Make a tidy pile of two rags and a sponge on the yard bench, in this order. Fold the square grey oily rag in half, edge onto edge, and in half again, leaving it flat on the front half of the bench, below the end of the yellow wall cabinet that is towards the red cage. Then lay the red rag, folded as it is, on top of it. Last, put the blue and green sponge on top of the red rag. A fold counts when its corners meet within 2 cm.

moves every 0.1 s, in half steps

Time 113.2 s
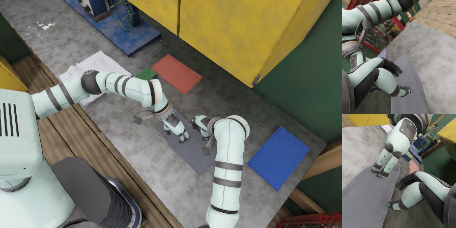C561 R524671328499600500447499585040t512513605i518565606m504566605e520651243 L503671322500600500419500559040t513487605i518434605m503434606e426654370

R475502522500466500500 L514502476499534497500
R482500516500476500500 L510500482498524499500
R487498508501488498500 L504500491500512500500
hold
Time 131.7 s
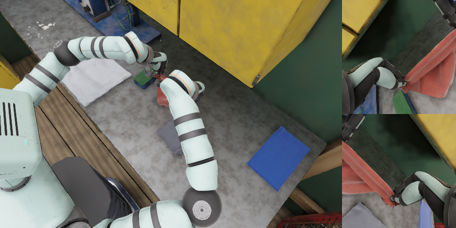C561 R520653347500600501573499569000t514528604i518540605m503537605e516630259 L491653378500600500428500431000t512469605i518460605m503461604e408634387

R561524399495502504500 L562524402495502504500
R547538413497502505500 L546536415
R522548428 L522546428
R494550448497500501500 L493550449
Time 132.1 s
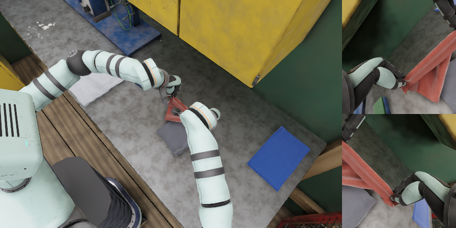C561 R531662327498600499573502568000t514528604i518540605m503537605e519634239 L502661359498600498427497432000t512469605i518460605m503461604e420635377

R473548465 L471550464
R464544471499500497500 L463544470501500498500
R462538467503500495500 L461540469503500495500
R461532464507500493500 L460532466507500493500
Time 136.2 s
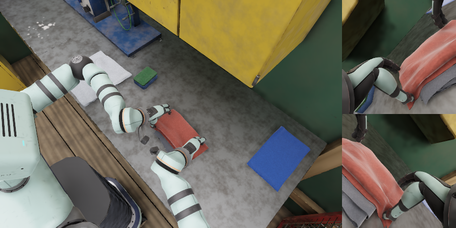C561 R519681315517597516571477566074t512491602i518578605m504578605e518643221 L490682347518597516429524433068t513503604i517422605m503422605e417645381

Rt501494498
R498510499t501498499 L498506499t500506499
R498504499501500498500t502500500 L497500501
R501486498500500500500t502503500 L497482505498500503500t500504499
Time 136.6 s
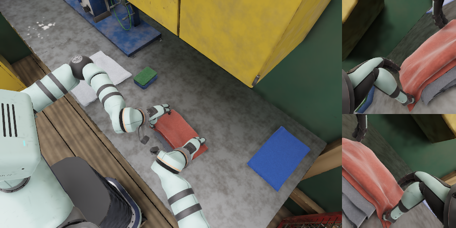C561 R519681314516598515572478566075t513491602i518578605m504578605e518643221 L490681347517597515429523433071t513506603i517423605m503422605e417645381

R509466497495500504500t502503500 L497460512493502510500t500501500
R517444490485500514500t500506501 L489440527485508519500t500495501
R519434472478500521500t499507503 L478438536479516524500t500492502
R515434442482500519500t499507503 L474454545485532519500
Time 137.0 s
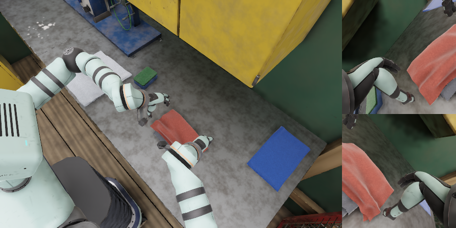C561 R523670309504600503573495568068t513497603i518578605m504578605e517636219 L487670353503600503421504439067t513502604i517423605m503422605e412639385

R511444413489500512500 L476472549492546512500
R507454394494500505500 L477486548497552505500
R502460387 L479494546500554500500t500499500
R499464391 L479496546501554498500e455554523
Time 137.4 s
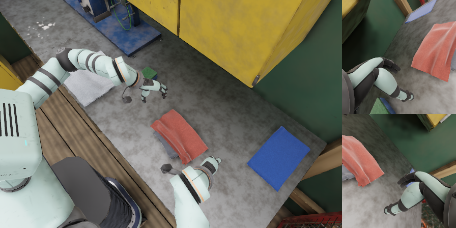C561 R524660286500600500573500568065t513501605i518578605m504578605e504625198 L482668363500600500403500475064t513499604i517423605m503422605e400647393

R500470403 L479496546500554500500e463548516
R499478427 L479498546502554501500e469538510
R499484451 L479498546502554501500e476530508
R500490476 L479498546500552500500
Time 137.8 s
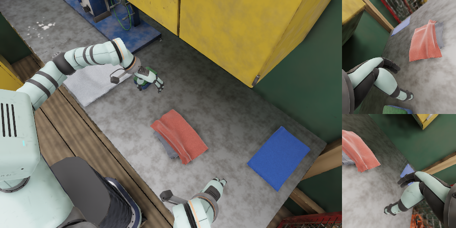C561 R525656272500600500573500568065t513501605i518578605m504578605e487618185 L478667373500600500401500516064t513499604i517423605m503422605e392655396

L479498549500552500500
L479500556502554501500
L478502560502554501500
L476506571500548500500
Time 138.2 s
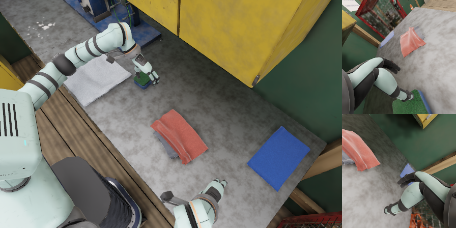C561 R525656272500600500573500568065t513501605i518578605m504578605e487618184 L473668386500600499416500554064t513499604i517423605m503422605e391657396

L477510576501538498500
L484512566503522499500
L490510547502508501500
L494504523502502501500
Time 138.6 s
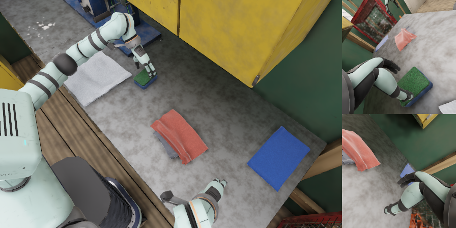C561 R525656272500600500573500568065t513501605i518578605m504578605e487618184 L471671399500600499424501565064t513499604i517423605m503422605e392656396

hold
hold
hold
hold
hold
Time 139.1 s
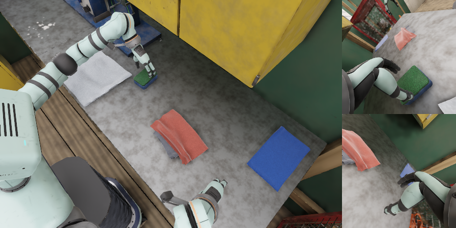C561 R525656272500600500573500568065t513501605i518578605m504578605e487618184 L471671399500600500424500565064t513499604i517423605m503422605e392656396

R498498503
hold
hold
hold
L497500501t500505500i500495500m500495500
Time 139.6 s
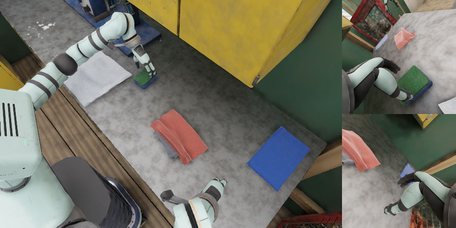C561 R525656272500600500573500568065t513501605i518578605m504578605e487618185 L471671399500600500424500565064t513499604i517423605m503422605e392656396

L498504503t500510499i500490500m500490500
L498510503
L496514502
L497524501
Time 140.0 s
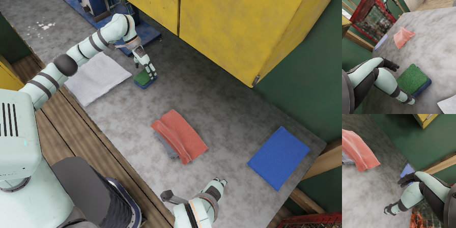C561 R525656272500600500573500568065t513501605i518578605m504578605e487618185 L471673400500600500424500565081t513508604i517413605m503413605e392658396

L497534501
L497536501
L497530501
L498516499
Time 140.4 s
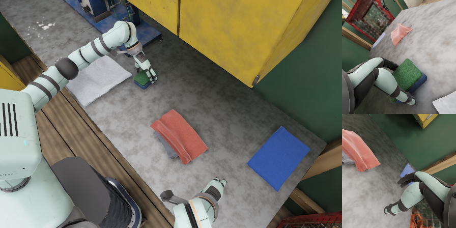C561 R525656272500600500573500568065t513501605i518578605m504578605e487618185 L471681400500600500424500565081t513509603i517413605m503412605e391662395

hold
hold
hold
Lt500491501i500505501m500505500
Lt500485501i500511501m500511500
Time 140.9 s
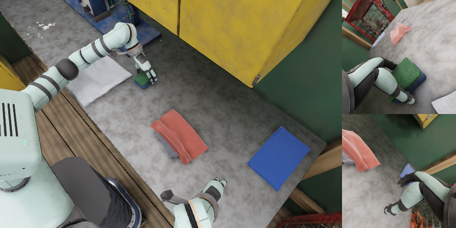C561 R525656272500600500573500568065t513501605i518578605m504578605e487618185 L471682400500600500424500565076t513504604i517416606m503415605e391663395

Lt500486501i500511500m500512500
Lt500489500i500509499m500512500
Lt500495500i500509500m500507500
L496498499t500495500i500505500
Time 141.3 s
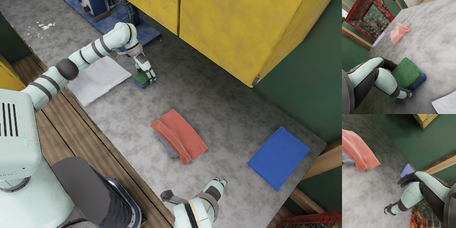C561 R525656272500600500573500568065t513501605i518578605m504578605e487618185 L471682400500600500424500565056t513495605i517427605m503426606e391663395

Lt500495500i500505500m500505500
Lt500498500i501500500m500501500
Lt500494500i500503500m500502500
Lt500489500i500506500m500503499
Lt500487499i500508499m500504499
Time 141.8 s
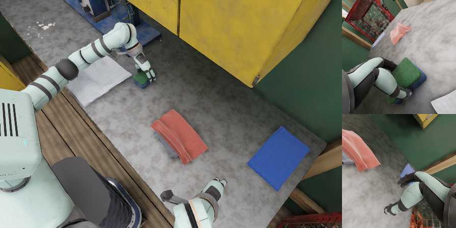C561 R525656272500600500573500568065t513501605i518578605m504578605e487618185 L471682400500600500424500565051t513492605i518429605m503428605e390663395

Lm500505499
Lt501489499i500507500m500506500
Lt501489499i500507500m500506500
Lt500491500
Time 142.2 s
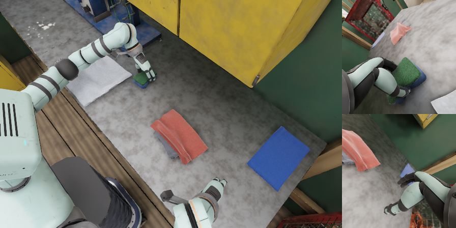C561 R525656272500600500573500568065t513501605i518578605m504578605e487618185 L471682400500600500424500565043t513487604i518433605m503431605e391663395

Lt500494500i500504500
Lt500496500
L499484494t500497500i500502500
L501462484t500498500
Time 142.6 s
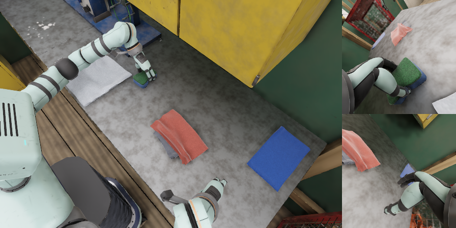C561 R525656272500600500573500568065t513501605i518578605m504578605e487618185 L471680400500600500424500565044t513489605i518433605m503431605e391662395

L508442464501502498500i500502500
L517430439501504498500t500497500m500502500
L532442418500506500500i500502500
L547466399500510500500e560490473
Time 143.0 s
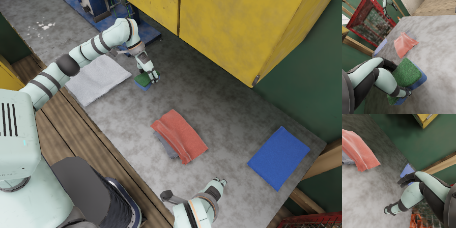C561 R525656272500600500573500568065t513501605i518578605m504578605e487618185 L477668385500600501427500568047t513491605i518432606m503431606e395656394

L556484388498514499500t500494500i500503500m500503500
L558492390498514499500t500490499i500506499m500505499
L558494390500512500500t501487498i500508499
L556494388500512500500m500505499
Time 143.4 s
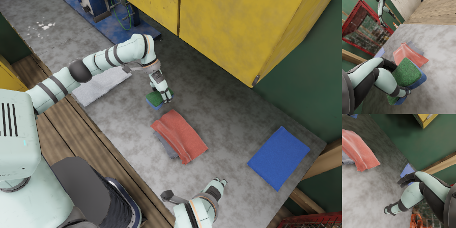C561 R525656272500600500573500568065t513501605i518578605m504578605e487618185 L491666360500600501434499575042t513488604i518434605m503432605e411654386

L556502388498512499500t500492499i500504499
L555512390499508497500t500495500i500503500m500503500
L549526400499504497500t500496500i500502500
L540538416t500497500i500502500
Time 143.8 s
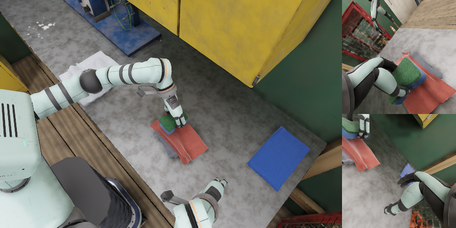C561 R525656272500600500573500568065t513501605i518578605m504578605e487618185 L503671337500600501439499579043t513488604i518433605m503432606e424654373

L528544441t500497500i500502500m500502500
L511542473
L500532493t500496500
Lt500496500i500502500
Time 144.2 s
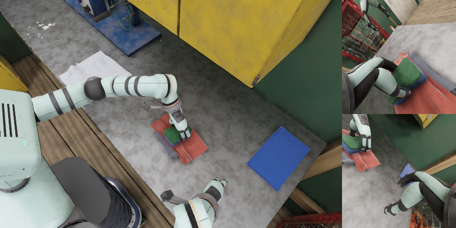C561 R525656272500600500573500568065t513501605i518578605m504578605e487618185 L506679331500600500438500579045t513490605i518433605m503432606e427659368

L497500501
hold
Lt500496500
L497496501t500498500i500501500m500501500
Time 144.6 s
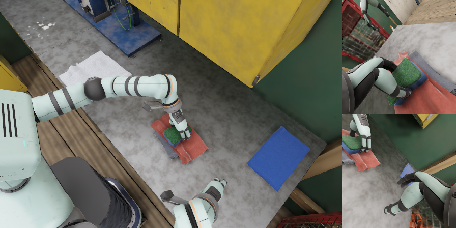C561 R525656272500600500573500568065t513501605i518578605m504578605e487618185 L506679331500600500438500579047t513491605i518432606m503432606e427659367

L497492501t500505501i500493501m500493500
L497480501t500513500i500485500m500485500
L496462499t500514499i500484499m500484499
L489444502t500512498i500488498m500487499
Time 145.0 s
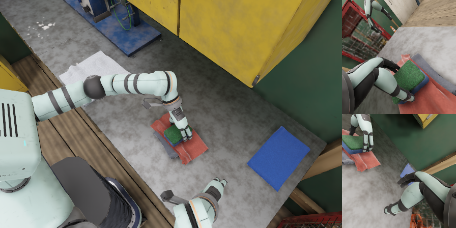C561 R525656272500600500573500568065t513501605i518578605m504578605e487618185 L506674331501600500438500579076t513505605i518416606m503417606e427657367

L479430510t500506499i500495499m500494499
L454428522t500502500
L421436538
L404446549
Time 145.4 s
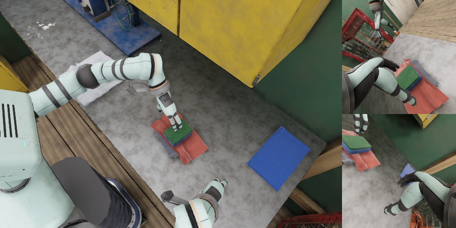C561 R525656272500600500573500568065t513501605i518578605m504578605e487618185 L494660337501600501438500579081t513508604i518413605m503413605e422650376

L404452549
L419460541
L439470529
L463482516e480498515
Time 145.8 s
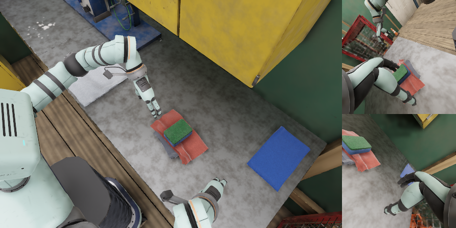C561 R525656272500600500573500568065t513501605i518578605m504578605e487618185 L478652345501600500438500579081t513508604i518413605m503413605e409647387

L483492508
hold
hold
L497496501
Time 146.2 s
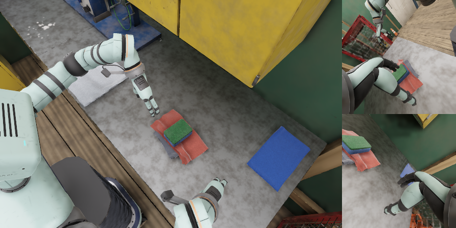C561 R525656272500600500573500568065t513501605i518578605m504578605e487618185 L477652345501600500438500579081t513508604i518413605m503413605e408648388

hold
hold
hold
hold
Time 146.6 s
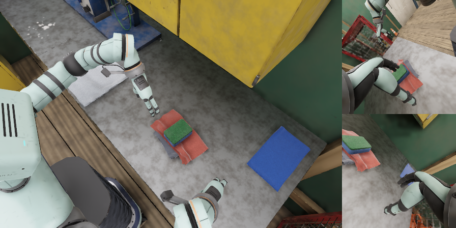C561 R525656272500600500573500568065t513501605i518578605m504578605e487618185 L477652345500600500438500579081t513508604i518413605m503413605e408647388

hold
hold
hold
hold
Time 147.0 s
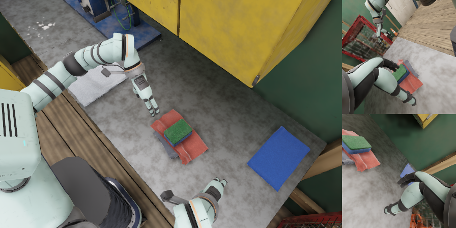C561 R525656272500600500573500568065t513501605i518578605m504578605e487618185 L477652345500600500438500579081t513508604i518413605m503413605e408647388

done
